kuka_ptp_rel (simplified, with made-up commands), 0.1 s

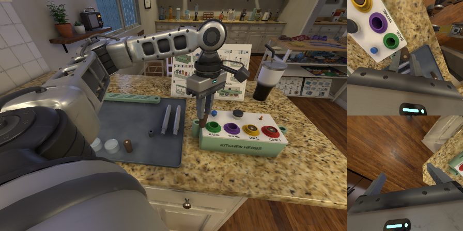R joints 152 56 -125 97 -57 105 -145, 380 -319 340, 0 0 -100, 0 100 0, 110. L joints 93 59 -79 112 101 -98 139, 398 233 174, -2 -10 -99, -100 10 1, 25. Torso joints 470. Base. Head 46 40. Camera 99 61 438, 53 55 -64, 72 -69 0

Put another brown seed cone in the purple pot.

L: PTP_REL {A1 0.35, A2 -4.35, A3 -0.03, A4 -4.82, A5 -0.59, A6 -0.46, A7 -0.44}
L: GRIP(14.3)
